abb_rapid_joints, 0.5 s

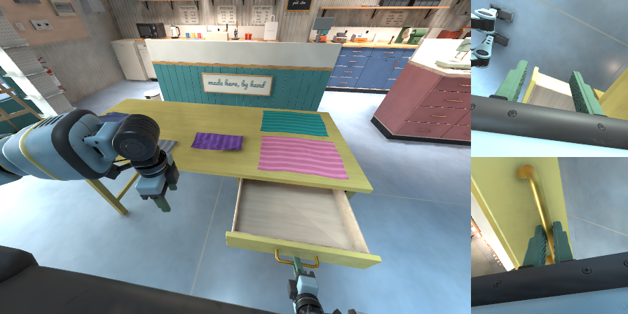R joints 49 43 -101 115 -41 -82 18, 352 -179 714, 87 0 -49, -49 0 -87, 12. L joints 107 57 -85 127 89 -92 -10, 392 237 979, 0 0 -100, 99 17 0, 60. Torso joints 450. Base. Head 9 43. Camera 172 12 1369, 72 11 -68, 15 -99 0
T_ROB_R: MoveAbsJ [48.7,42.9,-101.1,114.9,-40.9,-81.5,18.5], vmax, fine, tool0;
T_ROB_R: g_MoveTo 11.8;
T_ROB_L: MoveAbsJ [107.4,56.9,-85.1,126.6,89.4,-92.4,-10.5], vmax, fine, tool0;
T_ROB_L: g_MoveTo 59.9;
Set_torso [449.5];
Set_base [0.0,0.0,0.0];
Set_head [8.5,42.9];

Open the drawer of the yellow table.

T_ROB_R: MoveAbsJ [46.7,43.4,-102.0,116.7,-42.8,-83.4,18.8], vmax, fine, tool0;
T_ROB_R: g_MoveTo 0.3;
T_ROB_L: MoveAbsJ [107.5,56.9,-85.0,126.9,89.4,-92.5,-10.2], vmax, fine, tool0;
Set_base [0.1,0.1,0.0];
